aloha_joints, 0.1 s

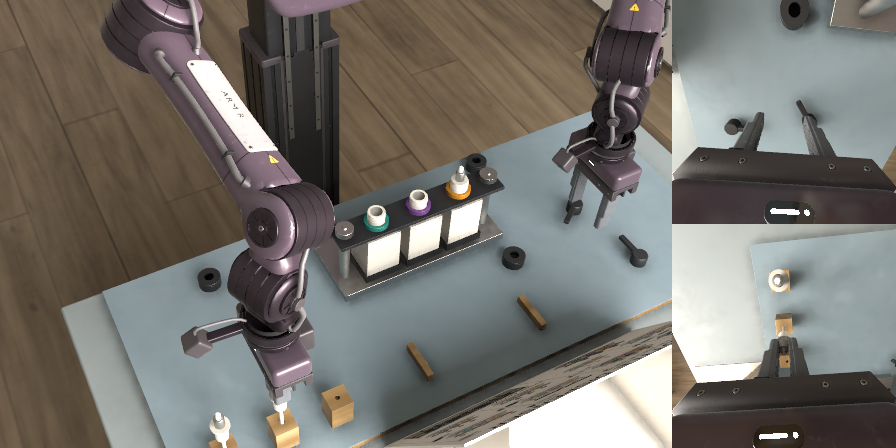R joints 101 29 -129 49 -69 29 22, 630 -354 992, 0 0 -100, -100 0 0, 12. L joints 100 37 -125 90 -60 8 -127, 516 222 925, 0 -1 -100, -100 0 0, 52. Torso joints 812. Base. Camera 1178 -545 1933, -60 30 -74, 45 89 -1
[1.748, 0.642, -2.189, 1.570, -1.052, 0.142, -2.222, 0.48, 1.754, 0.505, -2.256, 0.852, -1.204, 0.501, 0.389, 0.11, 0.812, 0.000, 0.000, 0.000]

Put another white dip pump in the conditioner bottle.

[1.749, 0.643, -2.189, 1.572, -1.052, 0.141, -2.221, 0.48, 1.856, 0.521, -2.245, 0.901, -1.297, 0.513, 0.371, 0.00, 0.812, 0.000, 0.000, 0.000]
